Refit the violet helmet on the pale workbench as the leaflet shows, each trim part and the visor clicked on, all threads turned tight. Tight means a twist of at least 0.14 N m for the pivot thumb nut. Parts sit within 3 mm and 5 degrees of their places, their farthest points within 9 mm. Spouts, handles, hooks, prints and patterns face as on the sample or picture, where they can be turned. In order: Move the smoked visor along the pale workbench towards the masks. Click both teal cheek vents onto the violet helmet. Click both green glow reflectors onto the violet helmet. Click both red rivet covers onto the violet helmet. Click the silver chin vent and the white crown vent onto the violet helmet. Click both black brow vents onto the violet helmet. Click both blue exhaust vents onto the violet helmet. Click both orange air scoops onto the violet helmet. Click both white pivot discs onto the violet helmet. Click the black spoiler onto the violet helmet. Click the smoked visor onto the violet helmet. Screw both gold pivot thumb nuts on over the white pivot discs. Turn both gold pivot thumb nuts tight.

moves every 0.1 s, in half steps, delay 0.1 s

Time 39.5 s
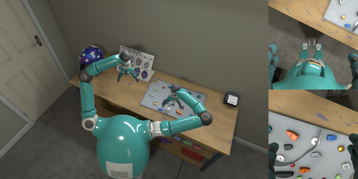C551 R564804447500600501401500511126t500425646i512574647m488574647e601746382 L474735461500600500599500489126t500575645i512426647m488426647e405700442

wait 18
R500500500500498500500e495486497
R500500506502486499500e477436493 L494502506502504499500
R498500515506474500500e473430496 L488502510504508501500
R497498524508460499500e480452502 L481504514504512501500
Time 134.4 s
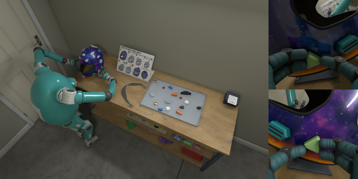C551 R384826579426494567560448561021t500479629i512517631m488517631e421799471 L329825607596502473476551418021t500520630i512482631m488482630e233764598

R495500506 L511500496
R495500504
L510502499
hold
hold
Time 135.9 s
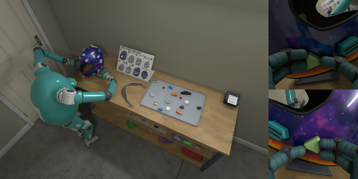C551 R383826580427495568560448561021t500479629i512517630m488517630e420799473 L330824607597504474476552418022t500520629i512482629m488482629e233764598

R480500517 L525502494
R487500511 L518502496
R492500507 L510502499
R496500501 L504502501
R500500500 L501502502
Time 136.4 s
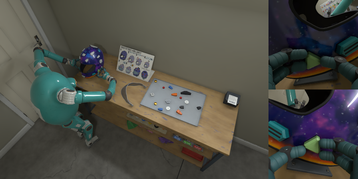C551 R383826580426495567560448561021t500479629i512517630m488517630e420799473 L330824607596503473476551418021t500520629i512482630m488482630e233764598

R502500499 L499502503
R501500497 L499502503
R503500497 L499502503
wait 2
Rt500513493i500489495m500489495 Lt500488493i500510495m500510495
Rt500500499i500499500m500499500 Lt500500499i500501500m500501500
Rt500498500i500501500m500501500 Lt500502500i500499500m500499500
Rt500497500i500503500m500503500 Lt500503500i500497500m500497500
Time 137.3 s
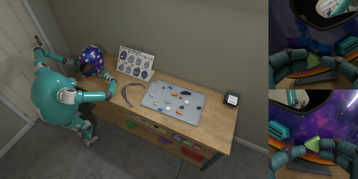C551 R384826579426495567559448561021t500479630i512517631m488517632e420799472 L330824607596502473476551418021t500520630i512482631m488482631e233764598

Rt500496500i500505500m500505500 L498502501t500504500i500495500m500496500
Lt500504500m500496500
Rt500499499i500502499m500503499 Lt500502500
Rt500501499m500501499
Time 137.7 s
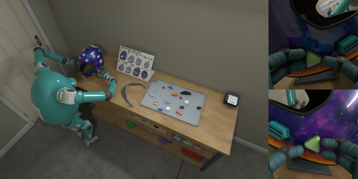C551 R384826579426495567560448561028t500476630i512521632m488521632e420799472 L329825607596503473476551418029t500524630i512478631m488479631e233764598

Lt500499500
hold
R505500494 L491496499501506502500
R514498485 L476490497504516505500
R527490473 L470466499507524508500
R538478461 L475430502511528509500
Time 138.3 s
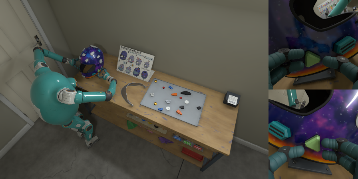C551 R384826578426495567560448561028t500477629i512521631m488522631e421798470 L328824607595504470473552419030t500524629i512477631m488477631e233763598

R542468453 L487404506513528508500
R541460451 L497392509514526504500
R540454454 L504390513513522502500
R538450454 L511390515513518500500
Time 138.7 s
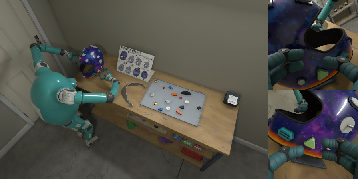C551 R394819568426495567560448561028t500477629i512521631m488522631e427793461 L324805608586513451453557433030t500524630i512477631m488477631e231750596

R536448455 L515390514510516499500
R534446456 L517390514510516499500
R535446458 L517390515510516499500
R533444458 L519392515510514497500e524476509
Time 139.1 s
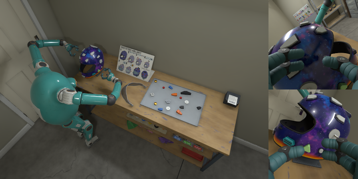C551 R401809559426495568560448561028t500477629i512521631m488522631e433785450 L326784610580517442446562443030t500524630i512477631m488477631e231743595

R533444458 L521392514510514497500
R533442458 L521390514511512494500
R530444461 L522398516509512495500
R525448465 L521406514507510496500
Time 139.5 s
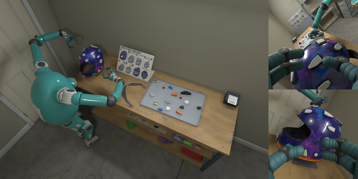C551 R409795549426495568560448561028t500477629i512521631m488522631e436776440 L331757614573521435441568456030t500524630i512477631m488477631e237739597

R523458472 L520422510507508496500
R516468478 L515440508506506498500
R510480486 L508464506502504499500
hold
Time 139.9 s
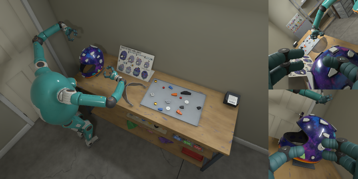C551 R414785542426494568560448561028t500477629i512521631m488522631e436769434 L335739616569524432440571463030t500524630i512477631m488477631e246736600

hold
L500500500
hold
B501499499
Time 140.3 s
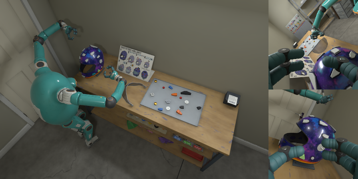C551 R414784542426494567560448561028t500477629i512521631m488522631e436769433 L335737617569523431440571464030t500524630i512477631m488477631e247736601

B502495497
B504491495
B505486492
B507482490
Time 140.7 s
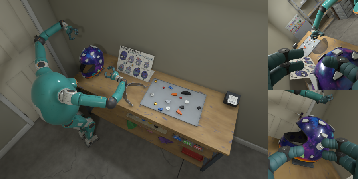C551 R417784540427494568561448560028t500477629i512521631m488522631e438769432 L339737616568523430439571464030t500524630i512477631m488477631e250736600

B509478487
B511474485
B512470483
B513468482
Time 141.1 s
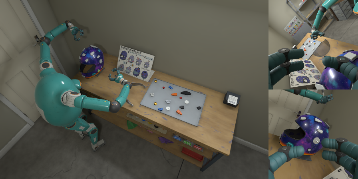C551 R430784531430494571563448558028t500477629i512521631m488522631e445769423 L355737610565523428438571467030t500524630i512477631m488477631e264736599

B513466481
B514464480
B515463479
B515463478
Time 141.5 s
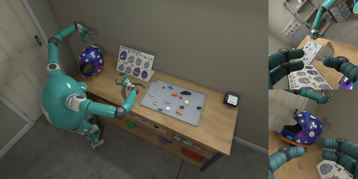C551 R446784519434494575566448555028t500477629i512521631m488522631e457769408 L375737601561523424436571470030t500524630i512477631m488477631e286736595

B514463478
B514464479
B514465480
B513467481
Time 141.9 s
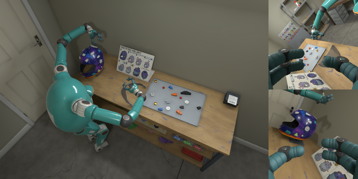C551 R467784500440494579570448549028t500477629i512521631m488522631e468769392 L402737588555523420434571475030t500524630i512477631m488477631e310736589

B512470482
B511473484
B510476487
B508480489
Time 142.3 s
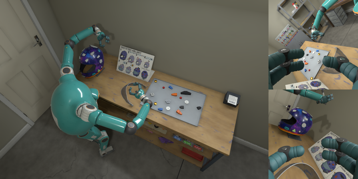C551 R481784486444494582572448546028t500477629i512521631m488522631e476769377 L421737578551523417433571479030t500524630i512477631m488477631e330736583

B506484491
B505489493
B503494496
B501497498
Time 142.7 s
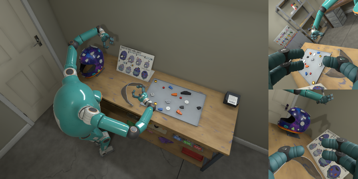C551 R487784479446494584573448544028t500477629i512521631m488522631e481769370 L430737572549523416432571480030t500524630i512477631m488477631e340736579

B502496498
B506492495
B510487491
B514481487
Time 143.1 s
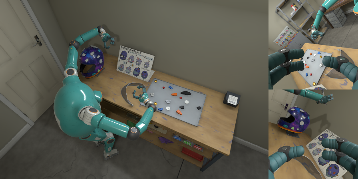C551 R490784477447494584574448543028t500477629i512521631m488522631e482769367 L433737571548523415432571481030t500524630i512477631m488477631e343736578

B517477485
B520473482
B522470480
B524467478
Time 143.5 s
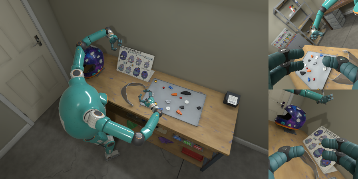C551 R504784466451494587576448539028t500477629i512521631m488522631e490769358 L452737562544523413431571484030t500524630i512477631m488477631e361736575

B525465477
B526463476
B527463475
B527463475
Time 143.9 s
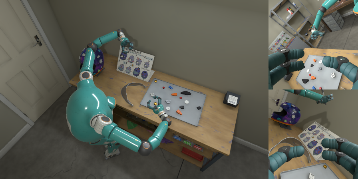C551 R523784448457494590579448534028t500477629i512521631m488522631e500769342 L478737548537523410430571489030t500524630i512477631m488477631e387736567

B526464476
B524466478
B523469479
B521472481
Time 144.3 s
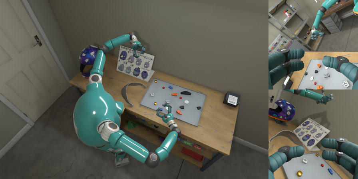C551 R540784429464494593581448528028t500477629i512521631m488522631e510769324 L503737531531523408430571495030t500524630i512477631m488477631e414736558

B518475483
B515479486
B512484489
B508489493
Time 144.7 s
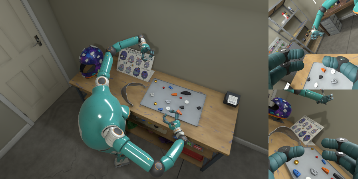C551 R551784416469494595582448524028t500477629i512521631m488522631e517769312 L519737520526523406430571498030t500524630i512477631m488477631e432736550

B504494496
hold
hold
hold
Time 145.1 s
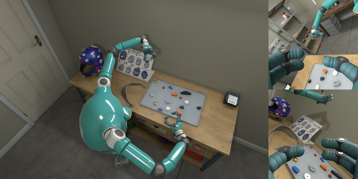C551 R553784413470494595582448523028t500477629i512521631m488522631e518769308 L522737517525523406430571499030t500524630i512477631m488477631e438736547

hold
hold
hold
hold
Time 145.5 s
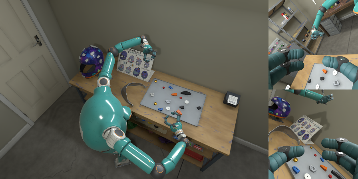C551 R553784413470494595582448523028t500477629i512521631m488522631e518769308 L522737517525523406430571499030t500524630i512477631m488477631e437736547

R500502500 L500502500
R502514499501500502500e502512499 L504514501501500502500e503514503
R503532501499500503500e507530496 L507532502499500503500e507536510
R503548501499500503500e512546490 L509548501499500504500e507556515
R500552500499500503500e511554488 L505552503e503564516
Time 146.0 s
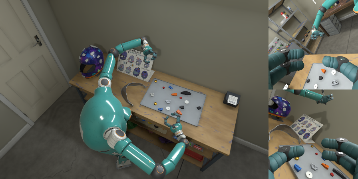C551 R554790413470494595583450524028t500477629i512521631m488522631e519772308 L523743518525523406428570498030t500524630i512477631m488477631e438739548

R500548500e509552489 L498550501e496560514
R499544498e508548491 L496544499499500498500e493556511
R497536499e508544491 L497536499e499550509
R500530500501500497500e506540492 L497532499e498546507
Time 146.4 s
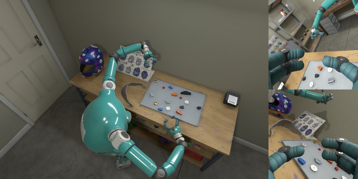C551 R554801413470495595584451524028t500477629i512521631m488522631e521784306 L523753518525523406428569498030t500524630i512477631m488477631e438753551

R500534500e505542494 L497534499e497546505
R500530500e505538494 L498530501499500498500e499542504
R500532500e505538494 L497530499e499544504
R500534500e503542495 L497534499e499546504
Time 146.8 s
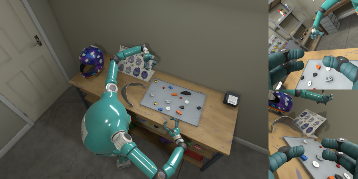C551 R553808413470495595583450524028t500477629i512521631m488522631e522792304 L523761518525523406429570498030t500524630i512477631m488477631e438763552

R500532500501500497500e503540495 L496534499501500497500e499542503
R497530499e503538495 L496530499e499542503
R497522499e500534494 L497520499e503544503
Re501520496 L497508499e506528505
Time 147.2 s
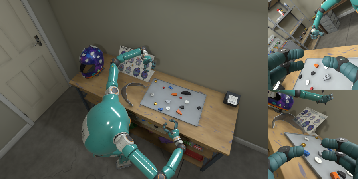C551 R553816413470494595583449523028t500477629i512521631m488522631e523801303 L522768517525523406429571498030t500524630i512477631m488477631e437773553

hold
hold
R500502500 L500502500500500500500
hold
hold
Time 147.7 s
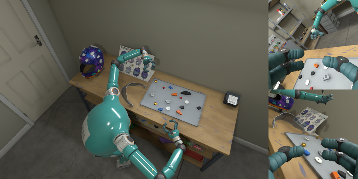C551 R553816413470494595583449523028t500477629i512521631m488522631e523803302 L522768517525523406430571498030t500524630i512477631m488477631e438776553

L510516499506500500500
L521534500517500501500
L534554500528502504500
L546572500539502504500
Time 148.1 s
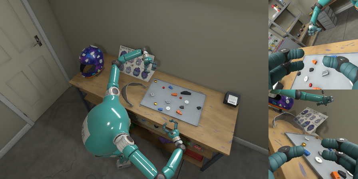C551 R553816413470494595583449523028t500477629i512521631m488522631e523803302 L525773517525531408429570505030t500524630i512477631m488477631e440777553

L555586501548504506500
L556592505552504507500
L558594511554504506500
L559594515557506507500
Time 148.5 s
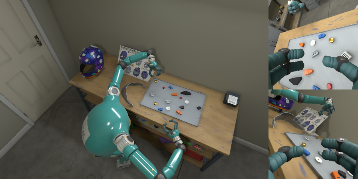C551 R553816413470494595583449523028t500477629i512521631m488522631e523804302 L536793518520563425427561531030t500524630i512477631m488477631e453781552

L559592519557506509500
L559592521557506509500
L558592526557506509500
L557590528558508511500
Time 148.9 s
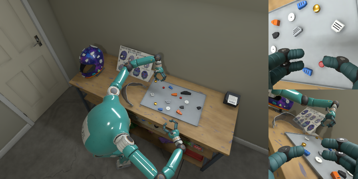C551 R553816413470494595583449523028t500477629i512521631m488522631e523804302 L549814523511589457426537557030t500524630i512477631m488477631e469783547

L555586529556508512500
L550580524549508510500
L536568520536506508500
L521554512522502504500
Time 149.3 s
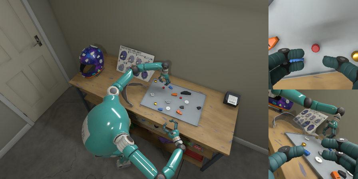C551 R553816413470494595583449523028t500477629i512521631m488522631e523804302 L560833529501600493429506570030t500524630i512477631m488477631e484785538

L509532508511500501500
hold
L500502500
hold
hold
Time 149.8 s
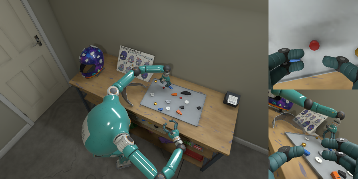C551 R553816413470494595583449523028t500477629i512521631m488522631e523804302 L562838531500600500429500570030t500524630i512477631m488477631e487787535

hold
hold
L498502501
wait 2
L498516501500510500500
L494532500500520500500
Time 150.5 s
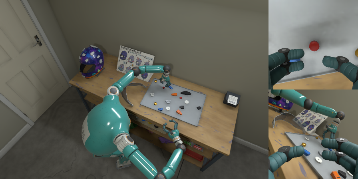C551 R553816413470494595583449523028t500477629i512521631m488522631e523804302 L561838531500600500429500570030t500524630i512477631m488477631e487788536

L494540500500522500500
L496540501498518501500
L498534501498510501500
L498528501500504500500
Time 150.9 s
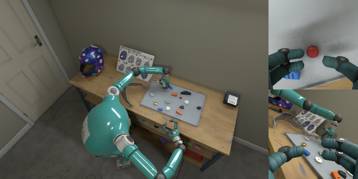C551 R553816413470494595583449523028t500477629i512521631m488522631e523804302 L560846531500600500440500580030t500524630i512477631m488477631e486791537

L500520500
L500514500
L500510500
L500508500
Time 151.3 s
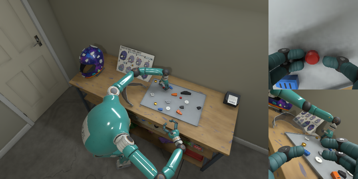C551 R553816413470494595583449523028t500477629i512521631m488522631e523804302 L560851531500600500441500581030t500524630i512477631m488477631e485793537

hold
Li500499500
Lm500499500
hold
Lt500496500i500504500m500504500
Lt500495500
Li500505500m500505500
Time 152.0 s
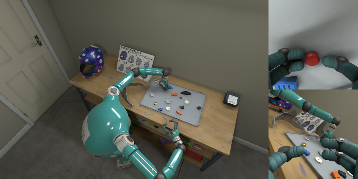C551 R553816413470494595583449523028t500477629i512521631m488522631e523804302 L560852531500600500441500581026t500522629i512479630m488478630e485794537

Lt500497500i500505500m500505500
Lt500498500i500504500m500504500
Lt500498500i500505500m500504500
Lt500503500i500499500m500504500
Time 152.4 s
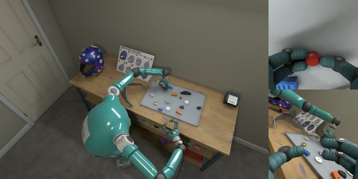C551 R553816413470494595583449523028t500477629i512521631m488522631e523804302 L560852531500600500441500581018t500519629i512483630m488484630e485794537

Lt500501500i500501500m500500501
Lt500495497i500504498m500503498
Lt500489495i500508497m500506497
Lt500486493i500510495m500509495
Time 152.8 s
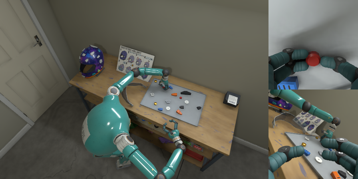C551 R553816413470494595583449523028t500477629i512521631m488522631e523804302 L560852531500600500441500581018t500520629i512484630m488485630e485794537

hold
Lt500487494i500512495m500511495
hold
Li500512494
R503500501501500496500 L500500500t500487493m500511494
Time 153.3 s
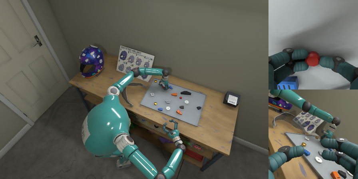C551 R553816413470494595583449523028t500477629i512521631m488522631e523804302 L560852531500600499441500581016t500518629i512484631m488485630e485794537

R504504501498498486500 L497482499
R508506499493494473500 L493460498
R510510499489488457500 L479434494
R515514500485484446500 L465420490
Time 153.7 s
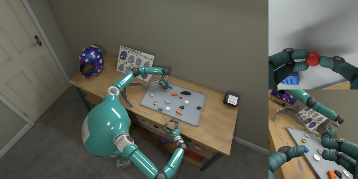C551 R554817413466502594573438528028t500477629i512521631m488522631e524803303 L559846531500600500441500581016t500518629i512484631m488485630e485792538

R515516500486480443500 L456420487
R515514500489480447500 L450434487e463462522
R513512500491482459500 L454452487
R509508501493486471500 L465468490
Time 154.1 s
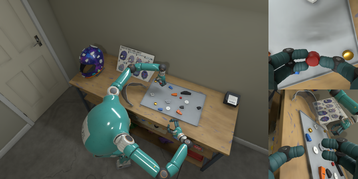C551 R557820412459524588542419541028t500477629i512521631m488522631e528800308 L550831528500600500441500581016t500518629i512484631m488485630e477784542

R504504501495492485500 L482486495
L496496499
R500500500500500500500
hold
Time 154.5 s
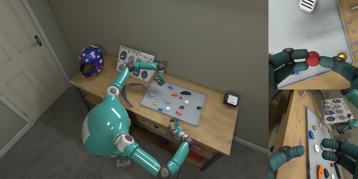C551 R558821412457533584528416547028t500477629i512521631m488522631e531799310 L546827527500600500441500581016t500518629i512484631m488485630e474781544

hold
R500500500 L500500500
hold
R499500503
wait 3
B500500503
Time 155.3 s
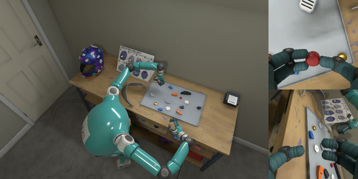C551 R558821413457532584528416546028t500477629i512521631m488522631e531799310 L546827527500600499441500581016t500518629i512484631m488485630e474781544

B501498510
B502495522
B503492534
B504489544
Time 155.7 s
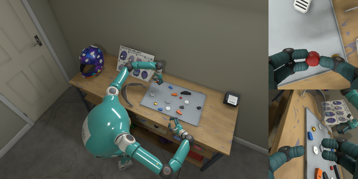C551 R559821418453532582526416548028t500477629i512521631m488522631e534799313 L541827531500600499437500578016t500518629i512484631m488485630e470781545

B505487553
B506486561
B507484568
B508483573
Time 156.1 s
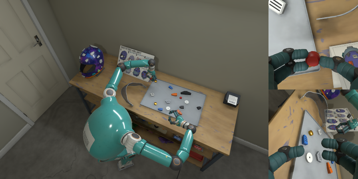C551 R560821432442532575519416551028t500477629i512521631m488522631e552799326 L526827542500600499427500568016t500518629i512484631m488485630e452781545

Lt500488494i500513493m500512493 B508482575
B508482577
B508483577
B507483575
